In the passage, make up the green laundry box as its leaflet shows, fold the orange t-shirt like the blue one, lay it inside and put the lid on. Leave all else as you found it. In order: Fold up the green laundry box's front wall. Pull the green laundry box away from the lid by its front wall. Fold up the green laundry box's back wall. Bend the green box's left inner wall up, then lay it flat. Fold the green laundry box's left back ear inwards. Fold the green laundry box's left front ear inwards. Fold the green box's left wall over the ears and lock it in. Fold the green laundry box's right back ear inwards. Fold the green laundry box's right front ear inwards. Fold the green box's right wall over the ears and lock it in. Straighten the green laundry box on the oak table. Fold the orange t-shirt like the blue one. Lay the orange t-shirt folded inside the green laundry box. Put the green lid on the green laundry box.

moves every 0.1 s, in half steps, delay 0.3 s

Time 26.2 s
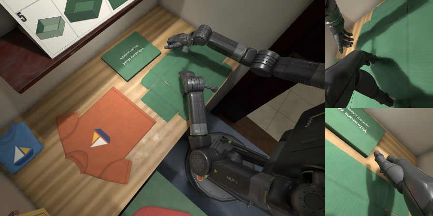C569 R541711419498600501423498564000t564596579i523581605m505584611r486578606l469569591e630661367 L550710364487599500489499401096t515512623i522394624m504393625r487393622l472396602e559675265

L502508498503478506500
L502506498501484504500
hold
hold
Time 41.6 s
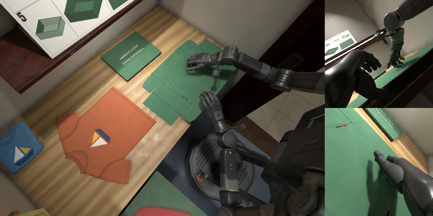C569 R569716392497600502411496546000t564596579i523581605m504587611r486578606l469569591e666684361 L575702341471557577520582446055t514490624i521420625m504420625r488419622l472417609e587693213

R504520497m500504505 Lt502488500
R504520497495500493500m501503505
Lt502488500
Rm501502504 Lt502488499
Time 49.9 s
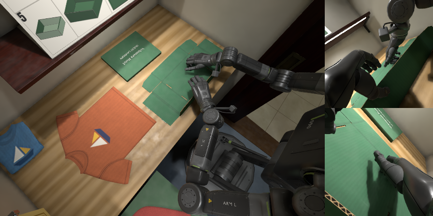C569 R568717392495600504412494546000t564596579i523581605m505584610r486578606l469569591e666684361 L562695354489583555518556419054t516489625i521420625m504420625r488419622l472417609e545671234

L483508517489500498500t496492500
L483508517489500498500t496492499
L483510517490500500500e486476523
L485510517490500500500t496492499
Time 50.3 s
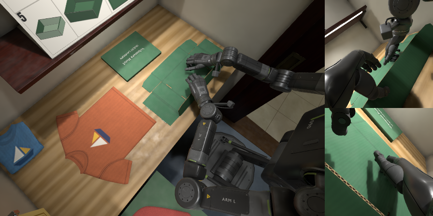C569 R568717392495600504412494546000t564596579i523581605m505584610r486578606l469569591e666684361 L560696357490587548519549415053t517488625i521420625m504420625r488419622l472417609e542668238

L484512515490500500500t496493499
Rm501504508 L484514515489500498500
L484514515491500497500t496495499
L484514515491500497500
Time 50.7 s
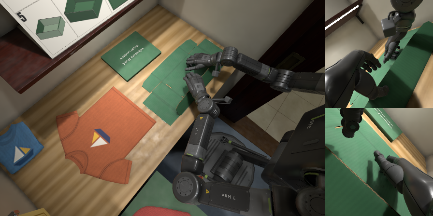C569 R568717392495600503412494546000t564596579i523581605m505584610r486578606l469569591e666684361 L557697359491590542520543412051t516486624i521420625m504420625r488419622l472417609e540663243

L486518513489500498500t497497500
L484520513490500500500
L484522513490500500500
R509544492 L486522511t496496500
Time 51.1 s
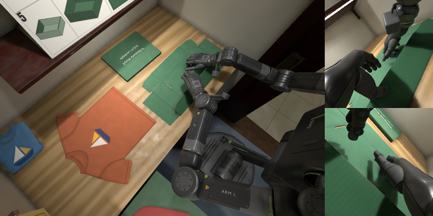C569 R568717392495600504412494546000t564596579i523581605m505584610r486578606l469569591e666684361 L555699361493593536520537409050t515485624i521420625m504420625r488419622l472417609e539661247

Rm500503508
hold
Rm500502508 Lt495494500
hold
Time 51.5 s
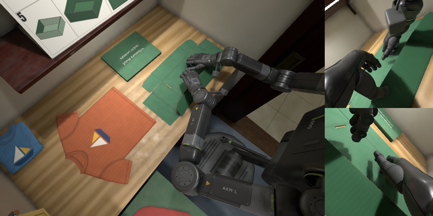C569 R568717392495600504412494546000t564596579i523581605m505585610r486578606l469569591e666684361 L554700363494595530521531407053t516488624i521420625m504420625r488419622l472417609e538658251

Lt495493500
hold
Lt494493499
Rm501501508
Lt494492499
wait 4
Lt493492499
Lt493491499
Rm500501508
hold
hold
Rm501500508
R509544494 L492518499506502501500t493491499
L497512492513502504500
L502508486517502505500t493491499
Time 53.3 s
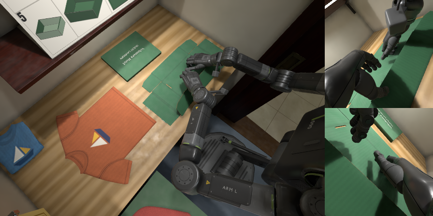C569 R568717392495600504412494546000t564596579i523581605m505584610r486578606l469569591e666684361 L554700363494595530521530407053t516487624i521420625m504420625r488419622l472417609e538658251

L505504481519500507500
L506502485517500505500t494495500
Rm500502508 Lt495498500
Lt497501500
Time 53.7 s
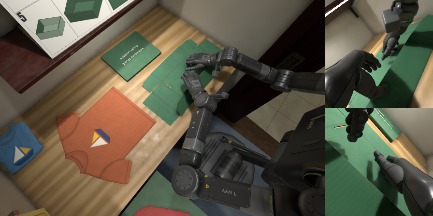C569 R568717392495600504412494546000t564596579i523581605m505583610r486578606l469569591e666684361 L556700361493593536520537409047t514482624i521420625m504420625r488419622l472417609e538660247

Rm500503508 Lt498504500
Lt498505500
L498504500t499506500
L505498493504500501500t500506500
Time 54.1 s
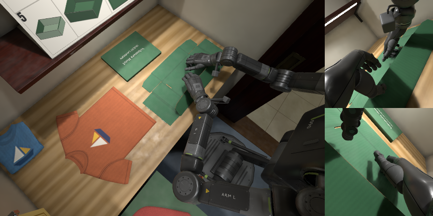C569 R567717392495600504412494546000t564596579i523581605m505583610r486578606l469569591e666684361 L556699359491590542519543412044t512479624i521420625m504420625r488419622l472417609e540664243

Rm500504508 L514492485509500503500t500506500
L519490483513500504500t501505501
L519490483513500502500t501504501
R511544492 L518494485511502502500t501502500e510516474
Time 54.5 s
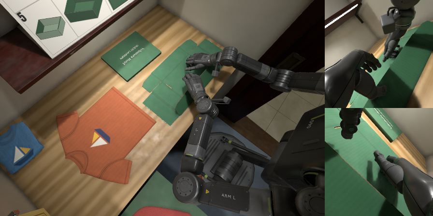C569 R568717392495600504412494546000t564596579i523581605m505583610r486578606l469569591e666684361 L557698358490590544519545413049t512484624i521420625m504420625r488419622l472417609e540664242

Rm500504508 L516498485511502502500e510514476
L516500487511500502500t501500500
L516502485511500502500t501499500
L514502487509500503500
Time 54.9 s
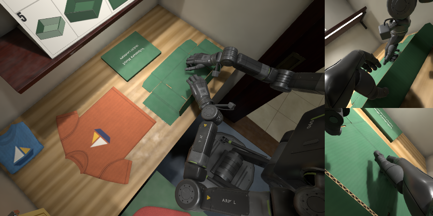C569 R568717392495600504412494546000t564596579i523581605m505584610r486578606l469569591e666684361 L561696355489586551517552416054t514489625i521420625m504420625r488419622l472417609e543668237

L514506487509500503500t501498500
L514506487510500500500
L516508485510500500500t500498500
L519512483509500503500
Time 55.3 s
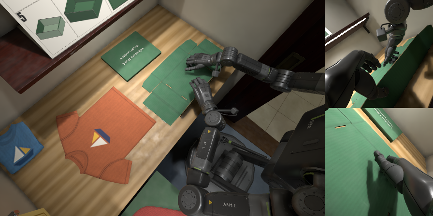C569 R568717392495600504412494546000t564596579i523581605m505584610r486578606l469569591e666684361 L564696352487582556517558420054t515489624i521420625m504420625r488419622l472417609e546672232

Rm501504508 L521518482509500503500
L514514489
L506506497
hold
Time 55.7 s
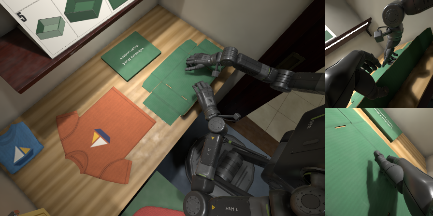C569 R568717392495600504412494546000t564596579i523581605m505584610r486578606l469569591e666684361 L568697348486578562516563424052t515487624i521420625m504420625r488419622l472417609e551677227

hold
Rm500504508 L497504505493490495500t500497500i500503500m500503500r500503500l500503500
L497504507486480490500t500492500i500508500m500509500r500508500l500508500
L497504509482474489500t500495500i500502500m500501500r500507500l500506500
L497504509480472489500t501480497i500509499m500505499r500506500l500506500e511510543
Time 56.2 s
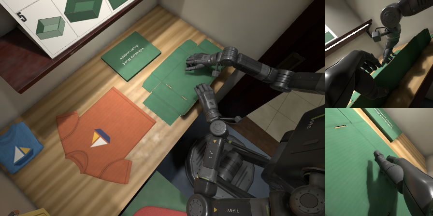C569 R568717392495600504412494546000t564596579i523581605m505584610r486578606l469569591e666684361 L570698347486576563516565425052t515487624i521420625m504420625r488419622l472417609e554679224

L495504509480472489500t500498500i500504500m500504500e514510544
L497504509482472489500t500499500i500504500r500503500l500503500e516512546
Rm501505508 L495506507482472489500t500495499i500503500m500502500e520514547
L495504507482472489500t502477493i500511497m500505498
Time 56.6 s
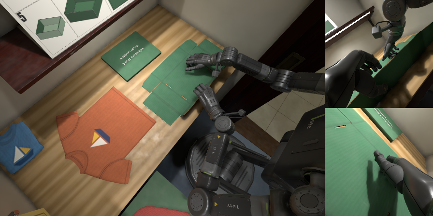C569 R568717392495600504412494546000t564596579i523581605m505584610r486578606l469569591e666684361 L569699347482583552532555423037t515478624i521426625m504424625r488426622l472424609e556681230

L493504507480474487500t500497500i500502500m500502500
L495504509480474487500t499510502i500496501m500500501
L493504509480474489500t499516504m500498501
L495504507482472489500t500508501
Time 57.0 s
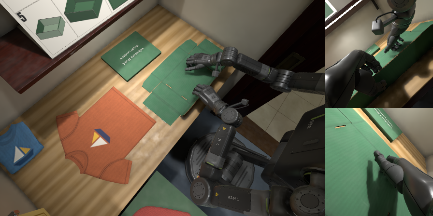C569 R568717392495600504412494546000t564596579i523581605m505584610r486578606l469569591e666684361 L568700347481590538550543425019t516466622i521434624m504430625r488429622l472427609e560684239

L495506507482472489500
Rm500504508 L495506507482474489500
L495504507487484494500
hold
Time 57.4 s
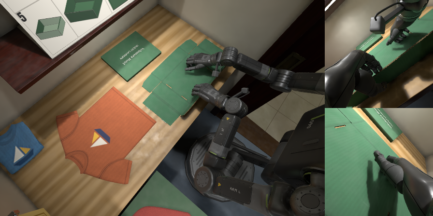C569 R568717392495600504412494546000t564596579i523581605m505584610r486578606l469569591e666684361 L568701348483596522566528431031t515476624i521430625m504430625r488429622l472427609e565685249

hold
L498500500
hold
Lt500496500i500505500m500505500r500505500l500505500
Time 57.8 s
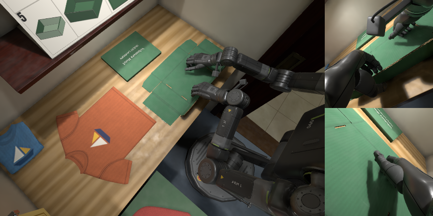C569 R568717392495600504412494546000t564596579i523581605m505584609r486578606l469569591e666684361 L568702348485598512576519437031t515476624i521430625m504430625r488429622l472427609e569685256

L496500501
Lt500496500i500505500m500505500r500505500l501505500
Lt500497500i500505500m500505500r500506500l501505500
L498500502t500497500i500505500m500505500r500505500l500505500
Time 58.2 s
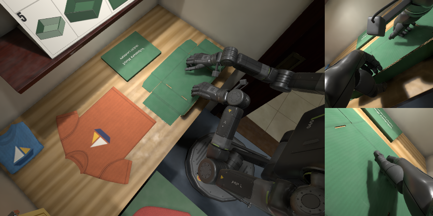C569 R568717392495600504412494546000t564596579i523581605m505584609r486578606l469569591e666684361 L568702348485598512576519437030t515476624i521431625m504431625r488430622l472428609e569685256

Lt500497500i500505500m500505500r500506500l500505500
Lt500497500i500505500m500505500r500506500l500505500
Lt500497500i500505500m500505500r500506500l500505500
Lt499496500i500505500m500505500r500506500l500505500
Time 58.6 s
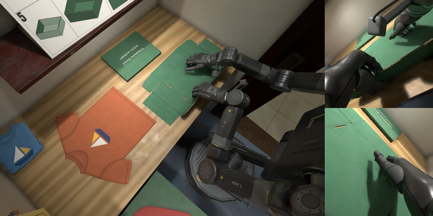C569 R568717392495600504412494546000t564596579i523581605m505584609r486578606l469569591e666684361 L568702348485598512575519437018t515471624i521438625m504438625r488438622l473436609e569685256

Lt499496500i500506500m500505500r500506500l500505500
Lt500496501i500506500m500505500l500505500
Lt500496501
Lt500495500
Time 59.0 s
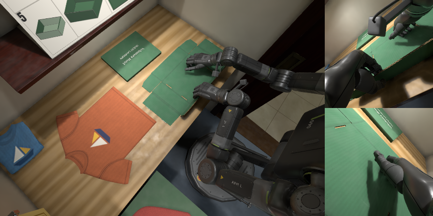C569 R568717392495600504412494546000t564596579i523581605m505584609r486578606l469569591e666684361 L568702348485598512575519437008t515467624i521444626m504444626r488445622l472442609e569685256

Lt501494498i500504499m500501499r500504499l500505500
Rm500504508 Lt501487495i500508497m500503498
R509542492 Lt502480492i499511495m500505497r501504498
R507530495 Lt502479491i499511495m500505497r501504498
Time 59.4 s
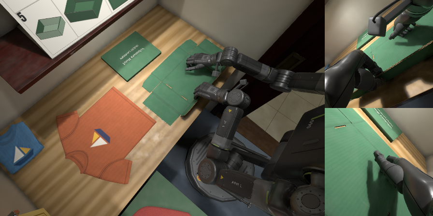C569 R568717392495600504412494546000t564596579i523581605m505584609r486578606l469569591e666684361 L568702348485598512575519437001t515464625i521449626m504448626r487449622l472447609e569685256

R506518497 Lt502479492m500506498
R502506500m500504508 Ll501501499
R498496502 Li498511496m501505498
R496488503
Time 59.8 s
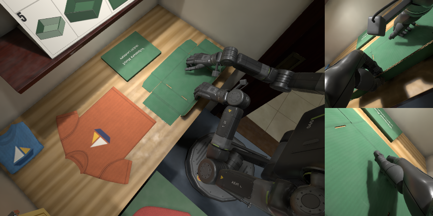C569 R568717392495600503412494546000t564596579i523581605m505584610r486578606l469569591e666684361 L568702348485598512575519437000t515463624i521450625m504449625r488450622l472451609e569685256

R495480505m500505503
R494484503m500504500
Rm500500497
Rm500498496
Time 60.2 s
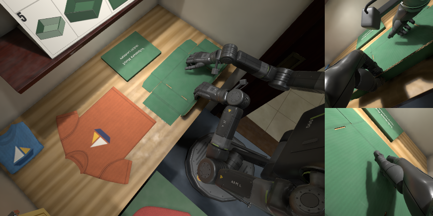C569 R568714393499600501411498546000t564596579i523581605m505585616r486578606l469569591e664683362 L568702348485598512575519437000t515463624i522451625m504450625r487450622l472451609e569685256

Rm500496495
hold
R496498499498502502500 L503500493
R488498500494504503500 L510500486
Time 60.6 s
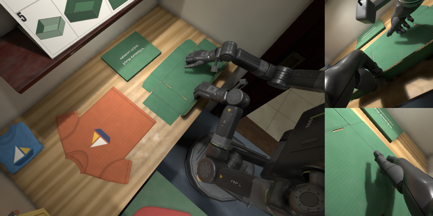C569 R567713393500600500411500546000t564596579i523581605m505587614r486578606l469569591e663682363 L567702348485598512575519437000t515464625i522451625m505450625r487451622l472451609e569685256

R482496503493506505500 L517500479
R480496503493506505500 L521500478
R481496505493506505500 L519498479502500500500
R481496505493508505500 L519498479
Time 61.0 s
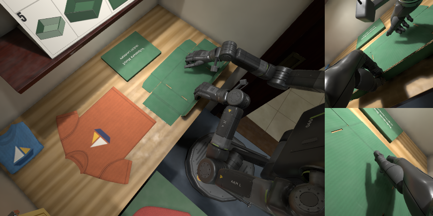C569 R566713393499600498412500547000t564596579i523581605m505584611r486578606l469569591e662682363 L568702347485598512575519437000t515464625i522451625m505450625r487451622l473452609e569685255

R480498503491508506500 L518498477e502502487
R480498501491506506500 L521500478e500502490
R480496503493506505500 L519498479
R481496505493508507500 L519500479
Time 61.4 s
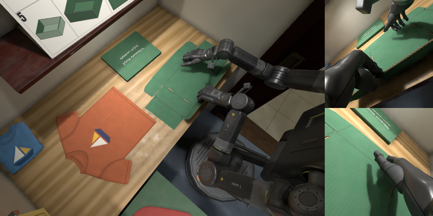C569 R562712394495600493414499551000t564596579i523581605m505584611r486578606l469569591e658681363 L572702344485598513575519437000t515464625i522451625m505450625r488451621l473452609e570687252

R481498505493508507500 L518498477
R482498503491506506500 L521498478
R480496503493506505500 L521498478
R480496503493506505500 L519498479
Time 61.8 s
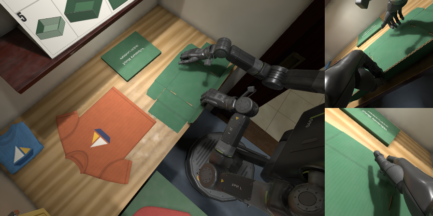C569 R558712395491599487417499555000t564596579i523581605m505584611r486578606l469569591e655681362 L575702339485598513575520437000t515464625i522451625m505450625r488452621l473452609e571688250

R480498503493508505500 L519498479
R482498503491508506500 L519500479
R480498503491508506500 L519498479
R480496503493506505500e489490506 L519498479
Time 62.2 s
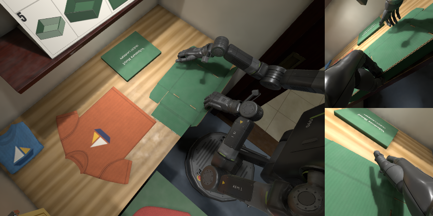C569 R554712396486597482419499559000t564596579i523581605m505584611r486578606l469569591e651680362 L579702335485598513575520437000t515464625i522451625m505451625r488452621l473452609e572689248

R484496503495504505500e493490509 L515498481
hold
hold
hold
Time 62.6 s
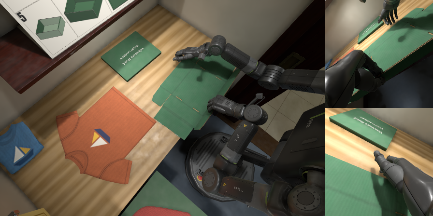C569 R549712397482596477422500563000t564596579i523581605m505584611r486578606l469569591e648679361 L583702332485598513575520437000t515464625i522451625m505451625r488452621l473452609e574690245

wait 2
L502498498
L503496495
hold
Lt502478491m500503498r500501500
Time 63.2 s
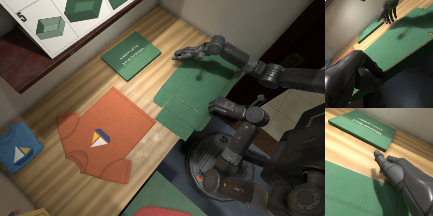C569 R549712397480595476423500563000t564596579i523581605m505584611r486578606l469569591e648678362 L584702330485598513575519437000t515464625i522451625m505451625r488452621l473452609e574690245

L502498498
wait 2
R500500500 L500498498500504500500r501503499
R498502500 L500498498500506500500
R498502500500502500500 L499498496500508500500
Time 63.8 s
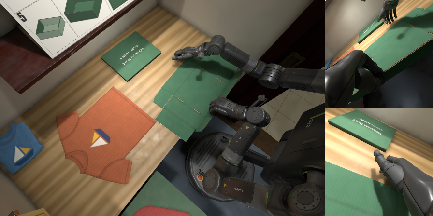C569 R549712397480595476423500563000t564596579i523581605m505584611r486578606l469569591e648678362 L584702330485598513575519437000t515463624i522450625m504450625r487451622l473452609e575690245

R498502500 L499498496500508500500
R500502500 L501500496503506504500
R500502500 L504500497505502505500
R498502500 L505502495505500507500t501478491i498512495m500503499r500501499
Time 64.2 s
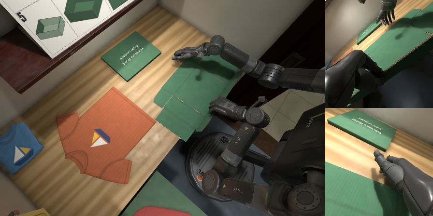C569 R548712397480595476423500564000t564596579i523581605m505584611r486578606l469569591e648678362 L584702330486598513573519434000t516463624i522450625m504450625r488452622l473452609e574690244

R498502500 L505502495505500507500
R500502500 L505504495505500507500
R502502500 L505504495507500507500e494500491
R502504500 L505504493507500505500
